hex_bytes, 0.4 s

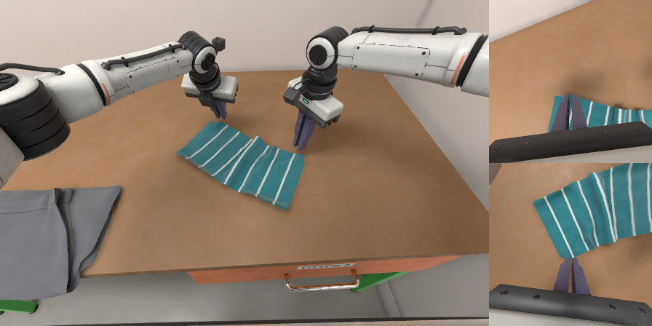R 152 463 420, -1 100 0, -54 0 84, 7. L -72 463 543, 9 92 38, 97 0 -23, 7. Base. Head -1 53. Camera 1323, 0 80 61, 100 0 0

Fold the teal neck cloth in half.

8447AF8AE800800800EE77D17DA894800800800EF2800800800800800
